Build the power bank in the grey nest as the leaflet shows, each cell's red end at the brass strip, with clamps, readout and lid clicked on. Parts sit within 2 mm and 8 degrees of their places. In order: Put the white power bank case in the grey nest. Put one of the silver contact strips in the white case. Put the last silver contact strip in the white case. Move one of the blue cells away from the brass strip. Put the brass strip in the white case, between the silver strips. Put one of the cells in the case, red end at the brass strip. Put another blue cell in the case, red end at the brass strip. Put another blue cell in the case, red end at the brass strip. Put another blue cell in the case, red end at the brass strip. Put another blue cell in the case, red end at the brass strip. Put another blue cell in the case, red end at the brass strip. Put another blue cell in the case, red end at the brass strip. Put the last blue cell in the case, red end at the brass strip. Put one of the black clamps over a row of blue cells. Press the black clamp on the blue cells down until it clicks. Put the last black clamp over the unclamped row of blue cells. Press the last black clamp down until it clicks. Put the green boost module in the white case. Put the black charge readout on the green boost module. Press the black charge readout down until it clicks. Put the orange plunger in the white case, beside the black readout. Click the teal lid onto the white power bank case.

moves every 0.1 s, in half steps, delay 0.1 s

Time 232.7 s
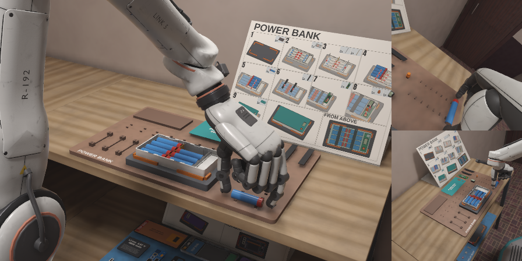C526 R532626441499600499587501451049t521518677i521615678m509562605r486557594l470556585e455503381

hold
R499498498
Rt500503500i500497500
Rt500505500i500495500
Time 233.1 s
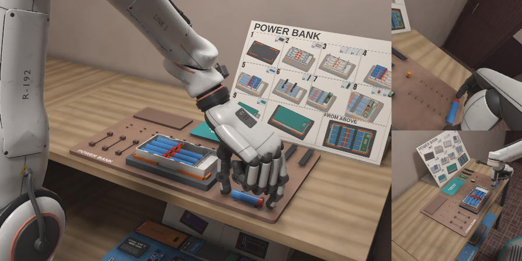C526 R532626441499600499587501451048t521519677i521614678m509562605r486557594l470556585e455503381

Ri500495500
Rt500505500i500495500
Rt500504500i500494500
Rt500504500i500494500
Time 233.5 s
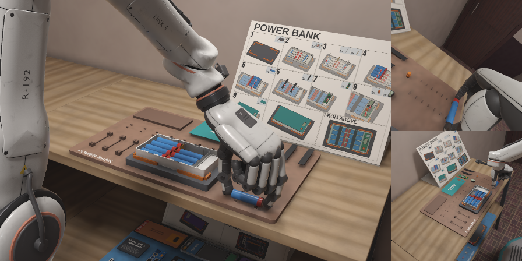C526 R532626441499600499587501450040t521524677i521608678m509562605r486557594l470556585e455503381

Rt500501499i500498499
Rt501505499i501495499m500500498r500500498l501500498
Rt501509499i501491499m500499495r500500496l501501496
Ri501492499r500500496
Rt501510499i501491499m500500495r500500496l501501496
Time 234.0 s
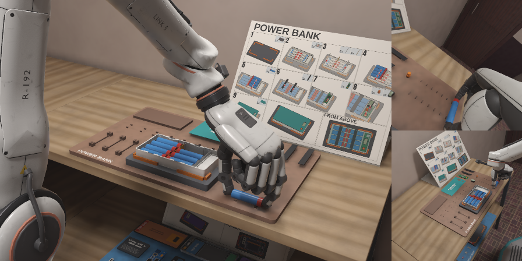C526 R532626441499600499587501450038t521525677i521607678m509561601r486557590l470557581e455503381

Rm500500495r500500496l501501497
Rr500500496l500501497
Rm500500496r500501496l500501497
Rm500500496r500501496l500501497
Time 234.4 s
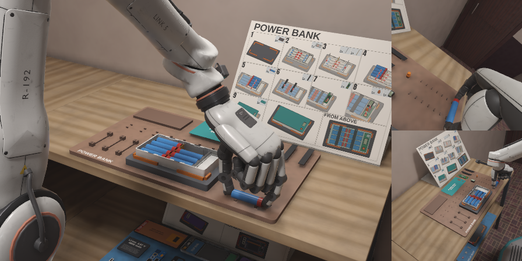C526 R532626441499600499587501450038t521525677i522606678m509561596r486557585l470558577e455503381

R500496500
R500486500500498500500m500501496r499501496l500501497
R498472501500496500500
R497458503500488500500
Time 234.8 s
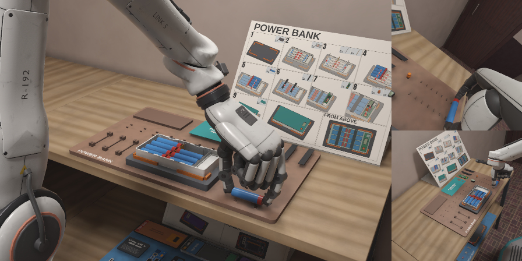C526 R532623441499600499588500452038t521525677i522606678m509562591r486558581l469559573e454503379

R494448508500480500500m500502498r500502499l500500499
R491450512500470500500
R488460515501462502500
R483478519503452503500r499502499
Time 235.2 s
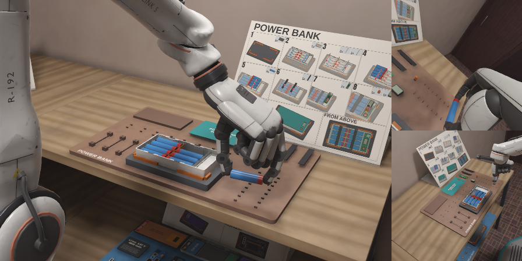C526 R530613444499600499596501472039t521525677i522606678m509564589r486560580l469559573e448502371

R483492523503442503500
R480498528503432501500
R478498529504428501500
R480498526507436502500
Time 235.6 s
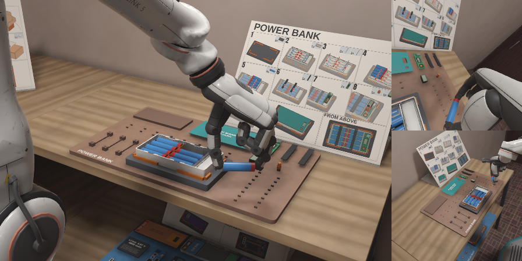C526 R526612450497600499598503520039t521525677i522606678m509564589r485561579l469559572e443501363

R484498521507448502500
R488498519505454502500
R487498517505456502500
R489498517504460501500
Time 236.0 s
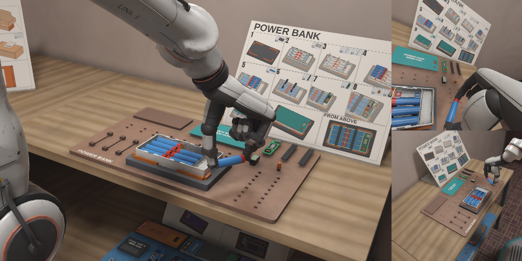C526 R522612455495600500584504555039t521525677i522606678m509564589r485561579l469559572e441502361

R490500514504464501500
R490500514505466502500
R492500513505466502500
R490500514505466502500
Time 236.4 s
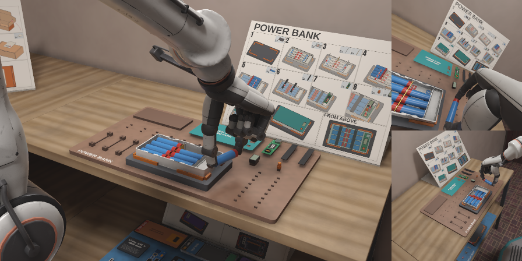C526 R520612458495600501566502575039t521525677i522606678m509564589r485561579l469559572e442502362

R490500514505466502500
R488500515505462502500
R489500517505460502500
R486500520505456502500
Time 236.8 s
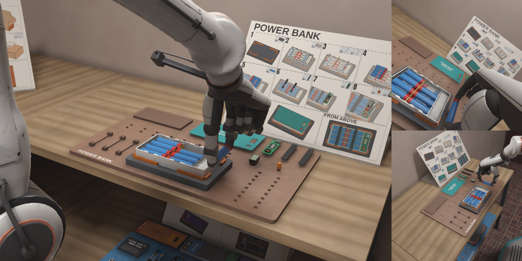C526 R518612461495600502542500591039t521525677i522606678m509564589r485561579l469559572e445501365

R483500523505448502500
R482502526505442502500
R481502530508434504500
R478500533508426504500
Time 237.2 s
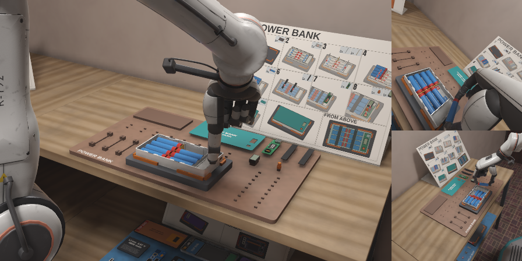C526 R514612467494600503499497600039t521525677i522606678m509564589r485561579l469559572e454502373

R476500534508420504500
R476502534508420504500
R479502531508428504500
R480500528508436504500
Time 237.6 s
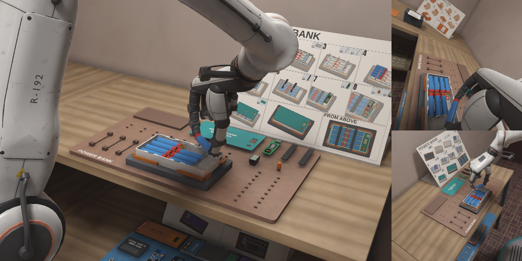C526 R509612475492600505444492583039t521525677i522606678m509564589r485561579l469559572e467507385

R483500523506444504500
R483502519503454503500
R486502515503464503500
R489502510503472501500
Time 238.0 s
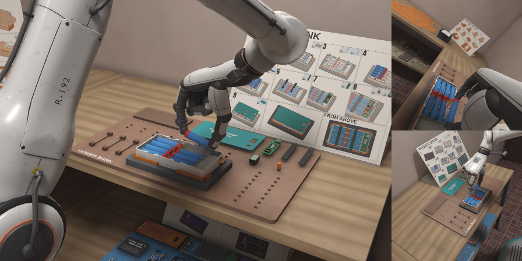C526 R506612479490599506419488557039t521525677i522606678m509564589r485561579l469559572e475512395

R494504506501482502500
R495506504499490503500
hold
hold
